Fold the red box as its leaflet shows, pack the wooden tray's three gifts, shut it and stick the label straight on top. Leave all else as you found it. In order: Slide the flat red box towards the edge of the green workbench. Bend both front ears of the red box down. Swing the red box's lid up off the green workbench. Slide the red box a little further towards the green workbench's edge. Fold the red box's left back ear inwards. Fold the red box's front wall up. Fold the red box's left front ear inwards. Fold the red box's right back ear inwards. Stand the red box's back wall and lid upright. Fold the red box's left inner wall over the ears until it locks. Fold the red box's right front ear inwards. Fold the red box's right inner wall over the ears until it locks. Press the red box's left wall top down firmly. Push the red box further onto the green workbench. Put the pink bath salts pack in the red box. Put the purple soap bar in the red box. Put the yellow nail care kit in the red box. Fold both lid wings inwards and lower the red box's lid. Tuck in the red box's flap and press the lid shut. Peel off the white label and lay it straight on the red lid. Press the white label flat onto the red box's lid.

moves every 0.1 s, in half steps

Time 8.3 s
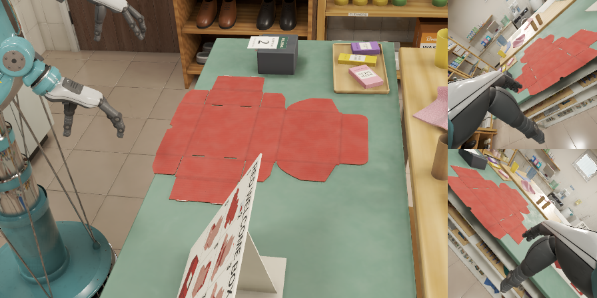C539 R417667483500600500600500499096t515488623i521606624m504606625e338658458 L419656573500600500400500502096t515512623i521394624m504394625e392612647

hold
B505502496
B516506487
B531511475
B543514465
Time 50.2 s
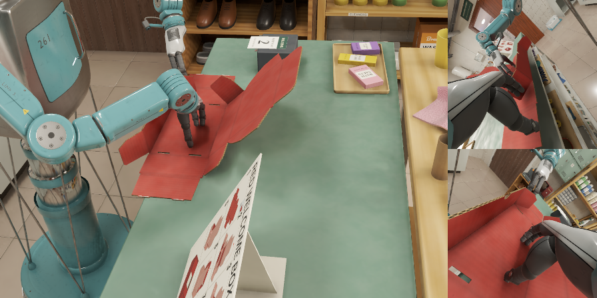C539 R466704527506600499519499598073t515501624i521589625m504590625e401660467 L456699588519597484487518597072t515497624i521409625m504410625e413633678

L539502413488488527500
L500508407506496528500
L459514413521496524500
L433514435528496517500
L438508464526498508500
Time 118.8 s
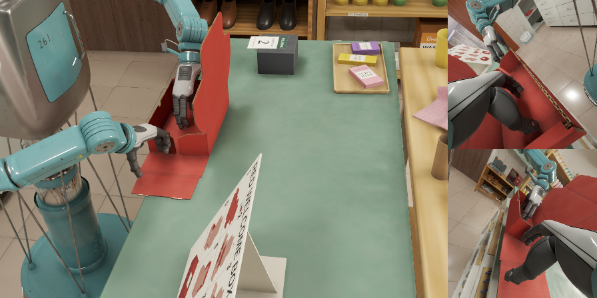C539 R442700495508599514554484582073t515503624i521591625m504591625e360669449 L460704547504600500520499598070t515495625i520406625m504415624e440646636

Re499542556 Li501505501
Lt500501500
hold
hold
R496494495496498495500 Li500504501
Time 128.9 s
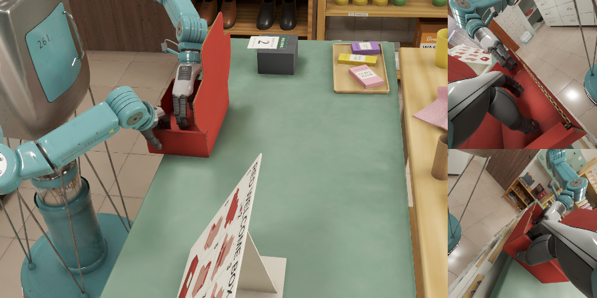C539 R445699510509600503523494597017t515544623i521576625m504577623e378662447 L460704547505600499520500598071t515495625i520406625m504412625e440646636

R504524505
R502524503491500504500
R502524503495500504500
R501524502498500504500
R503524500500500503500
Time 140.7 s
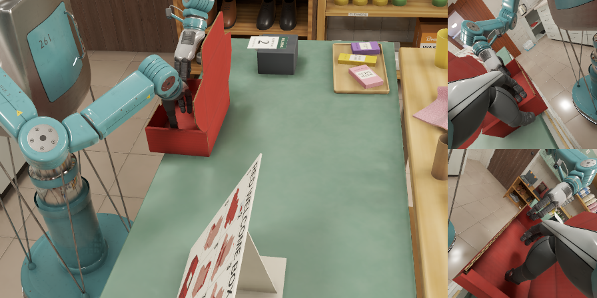C539 R458697530505600501521498598073t515503624i521591625m504591625e399658461 L458693569488599497518506598037t515479624i521427625m504428625e435638655

R499554496500502500500 L505562494498498527500
R499546498 L506540501501498524500
R498538501 L504520502502500519500
R500522500 L503508500500500510500
hold
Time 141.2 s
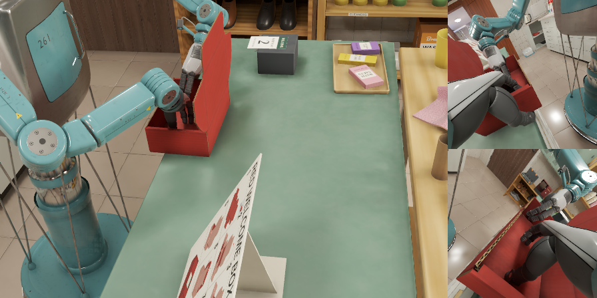C539 R458704530506600500522499598076t515500624i521591625m504591625e397661462 L458700569471596496516509598037t515479624i521427625m504428625e436644648

Rt501503501
Rt501504501
hold
Rt500505501i499499500
hold
Rt501505501 L503500498
Rt501506501
Ri500499501m499500500 L503500498
Rt500504501i500497501m500499500
Rt500508501i500494501m500497500
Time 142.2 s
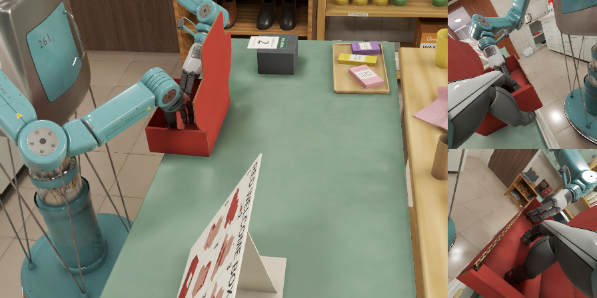C539 R458704530506600500521499598075t515501625i521591626m504591625e397661462 L459700569472596496516509598037t515479624i521427625m504428625e436644648

Rt500514500i500491500m500495500
Rt501523499i500485499m500493499 L503502500501500504500t500494500i500504500m500505500
Rt501525499i500485499 L503502500500498510500
Rt501520499i500491500m500498500 L504504502498498514500t500494500i500504500m500505500
Rt501512500i500500501m500502501 L504508502499498516500t500495500i500504500m500505500
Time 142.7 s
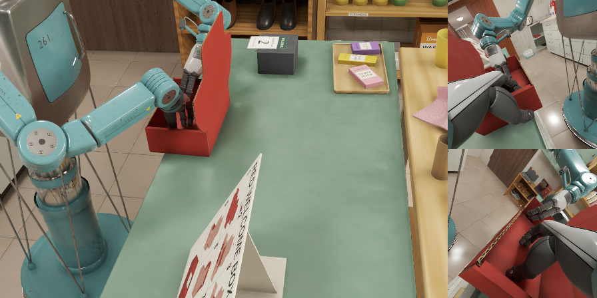C539 R458704529506600499522499598060t515507625i521580625m504584625e397661462 L459700569466594495514510598027t515474625i521431625m504432625e436645647

Rt500507500i500504501m500504501 L506508501500498517500t500496500i500504500m500505500
Rt500502500i500506500m500504500 L506506501502498519500t500496500i500504500m500505500
Rt500501500i500508500 L506506501502500519500t500496500i500504500m500505500
Rt500499500i500509500m500502500 L506508501502500519500t500495500i500504500m500505500
Rt500499500 L506508501500498517500t500495500i500504500m500505500
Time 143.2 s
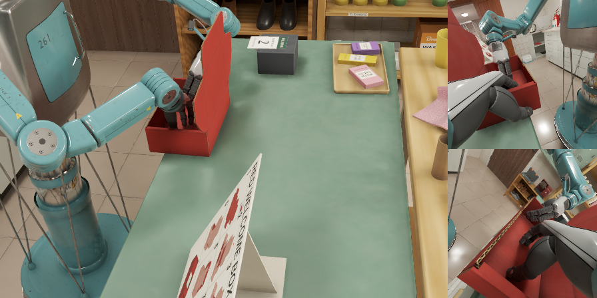C539 R458704530506600500522499598063t515507624i521582625m504588625e397661462 L459701569451587496511511599014t515467625i521438625m504440626e438647641

Rt500498500i500507500m500501500 L506508501502498516500t500495500i500504500m500501500
Rm500501500 L504510502502500516500t500495500i500504500m500500499
Ri500505500 L503510500502500516500t500495500i500504500
Rt501498500m500501500 L503512500502500513500t500497499i500501500m500503499
L503514500504500512500t501490496i500505498m500505499
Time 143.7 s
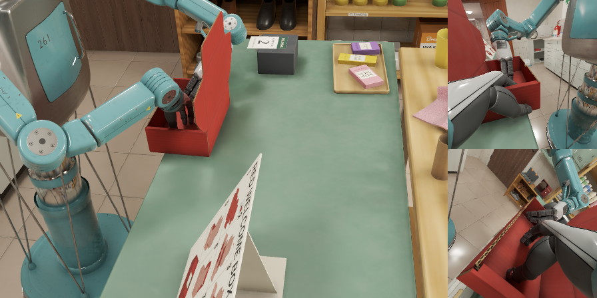C539 R458704530506600500522499598067t514506624i520586625m504590625e397661462 L459702569440580496510512599007t515463625i521441626m504441625e439649635

L504518502504500512500t502483493i499509496m500506498
L504522502505498514500t502481492i499510495m500507497
Ri501503500 L504524502t502481493i499510496
Ri501503500
hold
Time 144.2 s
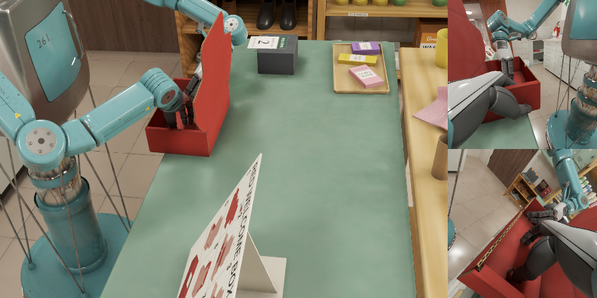C539 R457704530507600500522499598068t514506624i520587625m504590625e397661462 L459702569440580496510513599005t515462624i521443625m504442625e439649633

hold
L504522502508498517500t501490497i500505498m500503499
L504520502508498521500t499500500i500500499m500501500
L505520504507498522500t500501500i500499500m500499500
L504520502507498522500t500501500i500498500m500498500
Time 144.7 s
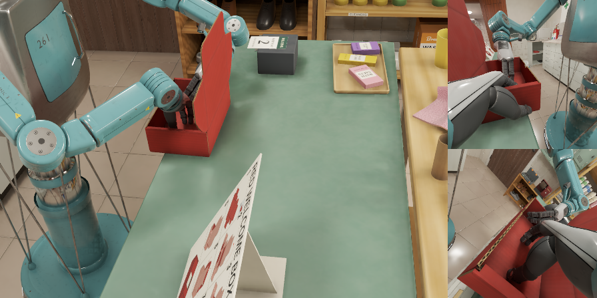C539 R457704530507600500522499598068t513506624i521589625m504590625e397661462 L459702569437578496510513599008t514465625i521442624m504442625e440649631

Lt501501499i500498500m500497499
Lt501502499i500497500m500497500
Lt501509499i500491500m500492500
Lt501510500i500493501
Lt500506500
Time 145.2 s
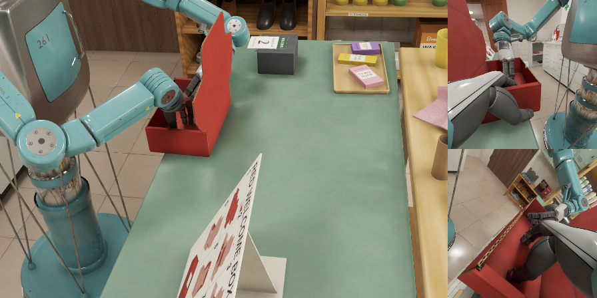C539 R458704530507600500522499598069t513506624i521589625m504590625e397661462 L459701569437577496510513599026t515474624i521433625m504433625e440649631

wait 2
L501522502
L502522499t500499500
L499520496
L498520494
L495520494e507500470
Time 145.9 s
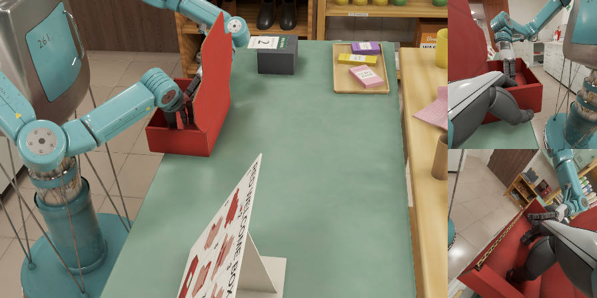C539 R458704530507600500521499598069t514506624i521589625m504590625e397661462 L460701568436577495508513599026t515474624i521433625m504432625e440649630

L495520494509500516500
hold
hold
hold
hold
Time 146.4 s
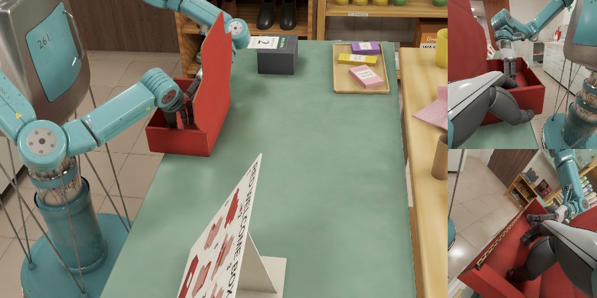C539 R458704530506600500521499598069t514506624i521589625m504590625e397661462 L460702567434575497508512599027t515474624i521433625m504432625e441648629

R497498492501498502500t502512500i500487499m500490499 L499512506504502505500t500507500i500494500m500494500
R498478491t503526498i500478498m500485499 L502504506504504495500t500514500i500488500m500488500
R516466495503510500500t503538493i499471496m500483498 L499488508502506476500t500517500i500484500m500484500
R531470501504524499500t503535489i499475494m500484497 L493470508499506458500i500488500m500488500
R532486506505542496500t499486502i500510502m500502501 L489460506497506447500t500506500
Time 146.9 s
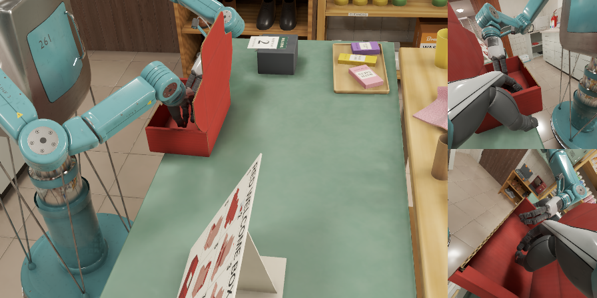C539 R461698529506600501532497595003t517545617i520557621m504569623e398660461 L460698568454589500515508599060t515491624i521416625m504416625e440645638

R526500508508558494500 L488458501501502444500
R516504505508548494500i501517503 L492468499503498460500
L496484498
L500498500500500497500
R500502500
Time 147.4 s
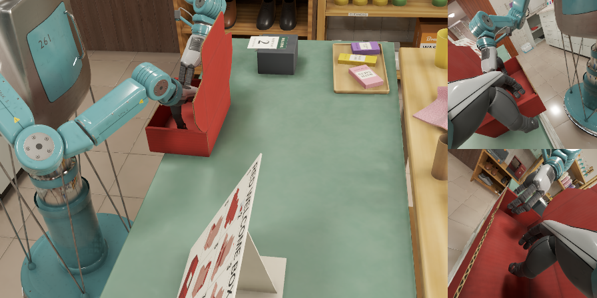C539 R465699530509600503555493583046t515517624i521577625m504577625e395663462 L460693568476597501516503599063t515492624i521415625m504415625e438640649

hold
R500500500500502500500 L500498500500500497500
R504500502502518499500 L496486498505496484500
R508502507505538496500 L490468497509490468500
R509502508506552495500 L491446502508476461500
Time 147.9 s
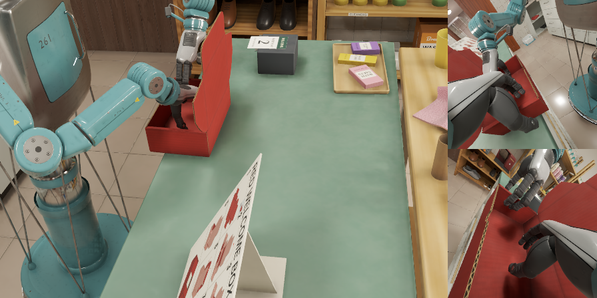C539 R466699531511599503569490571046t515516624i521577625m504577625e393665463 L459688568492600505511496599063t515492624i521415625m504415625e437637652

R510500510508558494500 L495434514505464464500
R510500513508560494500 L508434537503454470500
R508500511508560494500 L520440563499450478500
R508502511507562492500 L531456584496454485500
R508500514507562492500 L537470595494464489500
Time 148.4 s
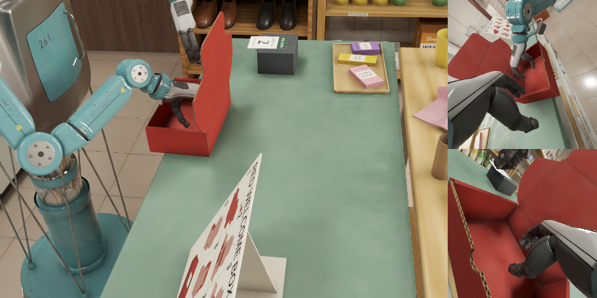C539 R468699534518598502595482524046t515516624i521577625m504577625e387675476 L464673583512599506470498595063t515492624i521415625m504415625e428627668

R505500514505550494500 L530486580495476494500
R503502510505534496500 L520494553496486498500
R514502499502516499500 L511500522
R531502491 L504502502500500500500
R549500488497498500500
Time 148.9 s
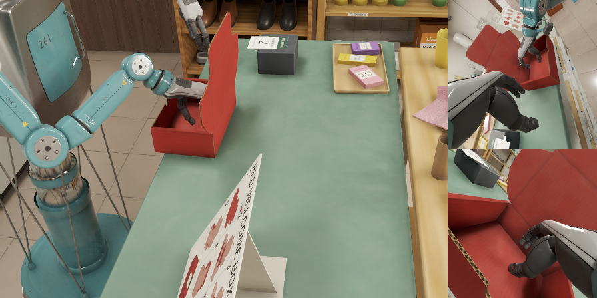C539 R473699534521598501598479503046t515516624i521577625m504577625e386678486 L468672592513599505462501592063t515492624i521415625m504415625e420624676

R559500488
R564500489500496500500
R562500489
R562500489
R562500489502498499500
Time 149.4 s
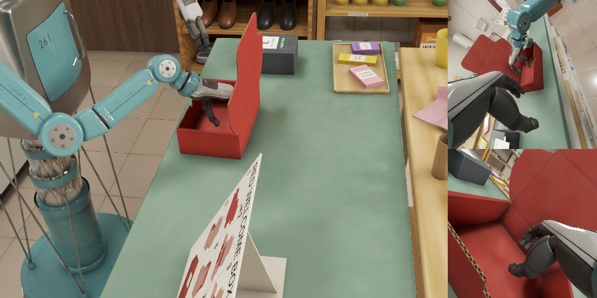C539 R490699531520598501598480505046t515516624i521577625m504577625e396672488 L468672592513599505462501593063t515492624i521415625m504415625e420624676

R562500489 L500500500
R560500490
R562500489500498500500
R562500489
R553500490
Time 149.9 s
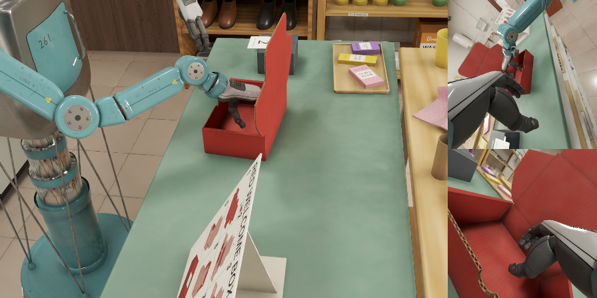C539 R506699528520598501598480507046t515516624i521577625m504577625e407663492 L468672592513599505462500593063t515492624i521415625m504415625e420624676

R541500491
R522500493
R509498498
hold
hold
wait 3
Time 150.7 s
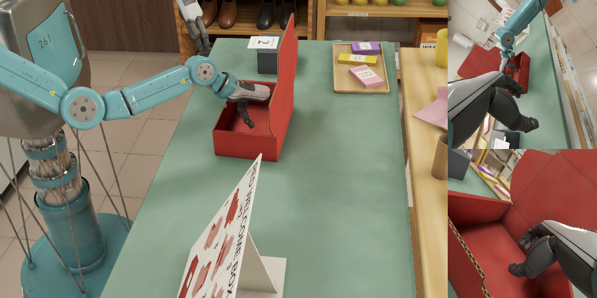C539 R510699527520598501598480506046t515516624i521577625m504577625e411659494 L468672592513599505462501593063t515492624i521415625m504415625e420624676

R497500500 L498500501
hold
hold
hold
R492492506t500495500i500505500m500505500 L509500508502494503500t500504500i500495500m500496500
R482476509e494506485 L520500520502484506500t500509500i500490500m500490500
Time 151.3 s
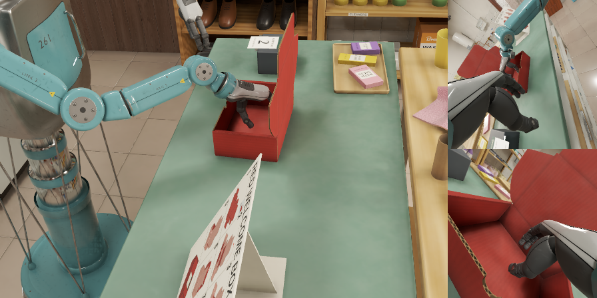C539 R509698528520598501598480506048t515515624i521579625m504579625e410660494 L468672593512599506461500592065t515493624i521414625m504414625e420624676

R472440506498496501500 L541500541504462509500t500513500i500487500m500487500
R467408500496492505500 L561502561507442512500
R467402500492484509500 L567502569507432512500
R467418493488480511500 L567502572507432510500e511492492
R453454468489476508500 L563500573508434507500e513492490
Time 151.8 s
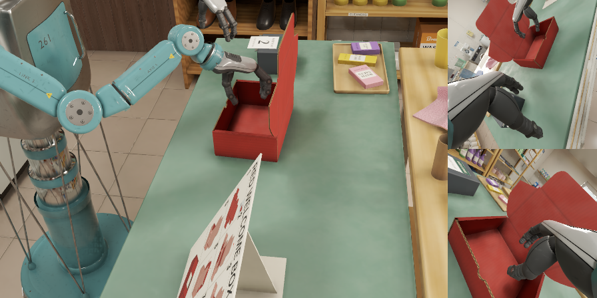C539 R501678528516599498597485517056t515511624i521582625m504582625e412657487 L482673608497599513422490562090t515506624i521401625m504401625e421622675

R436484438489474506500e470508415 L559500571508434504500e513496490
R418494422490470503500e454512397 L556502571507432502500
R411486419490468503500 L553500570507432500500
R407482420488466504500 L549500571507434500500
R408480422488466504500 L546500571506434498500
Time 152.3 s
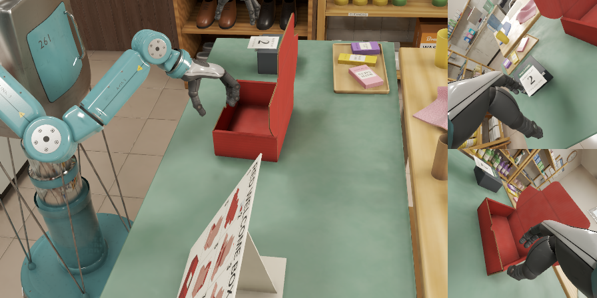C539 R480674509515599492589490544056t515511624i521582625m504582625e399659462 L496673627486598513401485506090t515506624i521401625m504401625e425622672

R410480420488466501500 L546500568506434495500
R410480420488466501500 L545500569508434494500
R409482419488466501500 L541500567511434492500
R407482420490466503500 L538500567513434490500
R408482422490468503500 L538498567513432488500e531502464
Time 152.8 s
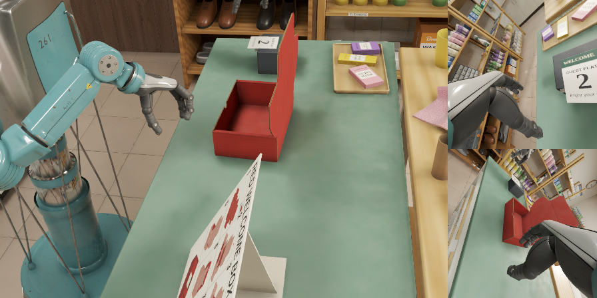C539 R456669488519597487572496569056t515511624i521582625m504582625e378652439 L507673645484598510416492447090t515506624i521401625m504401625e431624666

R416482426490470500500 L535498563513434488500e533498460
R439486446493478500500 L527498545510452490500
R464492469496488501500 L515500526508474494500
R488496487498494501500 L507500512505490496500
L504500505
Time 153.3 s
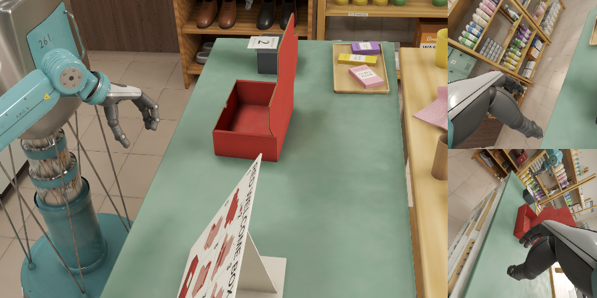C539 R442666477521597484559500581056t515511624i521582625m504582625e362642429 L513672656487598512441502420090t515506624i521401625m504401625e437624659

hold
R500500500
hold
B501502497
B503508488
B505516475
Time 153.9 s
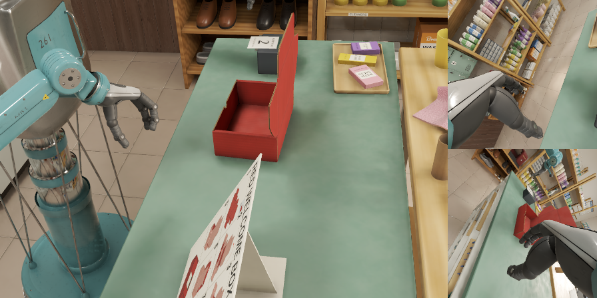C539 R442666476521597484560500580056t515511624i521582625m504582625e361642430 L516672654488598513439503421090t515506624i521401625m504401625e439624659

B509524463
B512531452
B514536442
B516541434
B518544429
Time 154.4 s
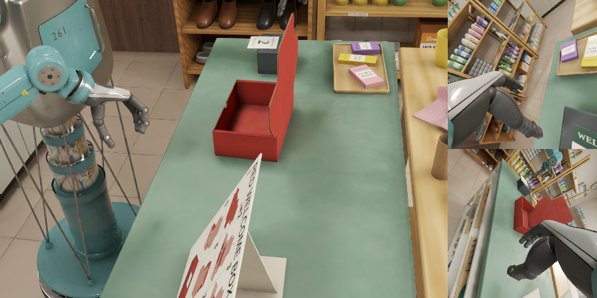C539 R435666476517597481575500566056t515511624i521582625m504582625e347642446 L542672636490598515425502434090t515506624i521401625m504401625e468624655

B519546427
B519546427
B519545428
B518542432
B515538439
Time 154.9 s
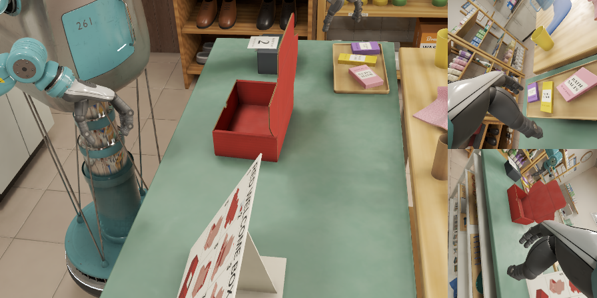C539 R425666477511597477590500543056t515511624i521582625m504582625e332642473 L573672602495598517410502458090t515506624i521401625m504401625e507624640

B513532448
R497500500 B510526458
B507519469
B504511482
hold
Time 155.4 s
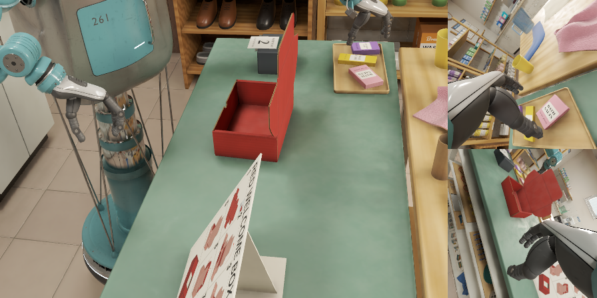C539 R421666479508597475596500530056t515511624i521582625m504582625e328642489 L585672580497598517404502471090t515506624i521401625m504401625e525624628

hold
L498508501 B500500500
L500524507
L502554513500498500500
L500574517500496500500
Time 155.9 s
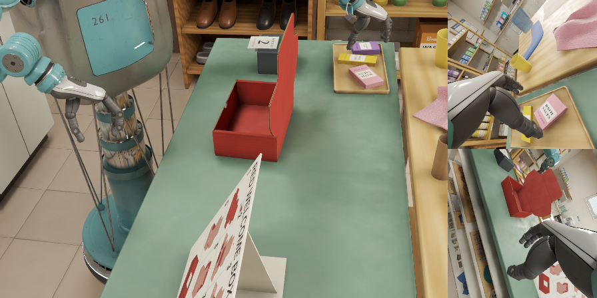C539 R420666479508597475596500529056t515511624i521582625m504582625e328642489 L585678582497598517404502471090t515506624i521401625m504401625e524626629

L498562514
L500536510
L501516504
hold
hold
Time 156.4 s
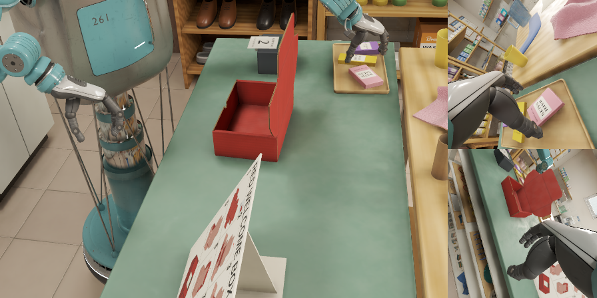C539 R420666479508597475596500529056t515511624i521582625m504582625e328642489 L584687584497598517405502470090t515506624i521401625m504401625e523630630

hold
L503520498t500495500i500505500m500505500
L505540496
L505556496t500495500i500504500m500505500
L503560498t500495500i500504500m500505500
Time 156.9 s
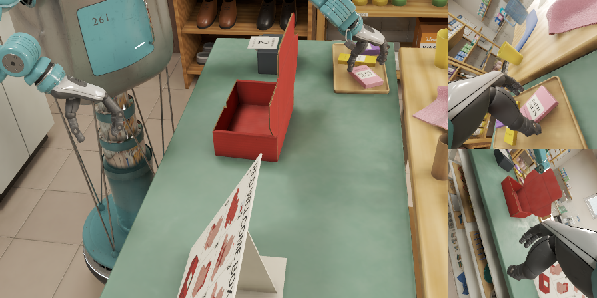C539 R420666479507597475596500529056t515511624i521582625m504582625e328642489 L585696583497598517405502470079t515500624i521406626m504406625e523633627

L500554500t500495500i500504500m500505500
L500542500t500495500i500504500m500505500
L500524500t500495500i500504500m500505500
Lt500495500i500504500m500505500
Lt500496500i500504500m500505500
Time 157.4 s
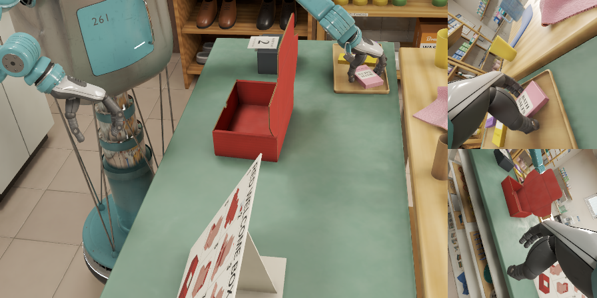C539 R420666479508597475596500529056t515511624i521582625m504582625e328642489 L585703583497598517405502470065t515493624i521413626m504414625e521637625

Lt500496500i500504500m500505500
Lt500496500i500504500m500505500
Lt500495500i500505500m500505500
Li500504500m500505500
Lt500496500i500505500m500505500
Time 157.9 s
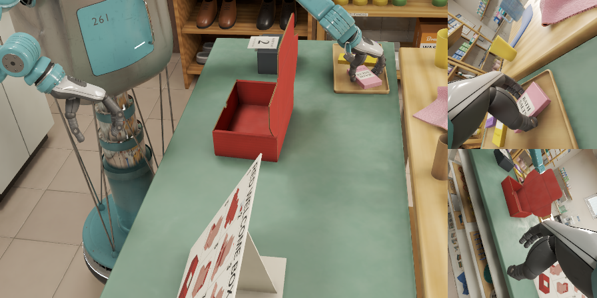C539 R420666479508597475596500529056t515511624i521582625m504582625e328642489 L585703583497598517405502470054t515489624i521419626m504421625e521637625

Lt500501500i500505500m500499500
Li500505500m500499500
Lt500492499m500503499
Lt501482499i500508499m500507499
Lt502476497i500512498m500508499
hold
Lt502477496i500514497m500509498
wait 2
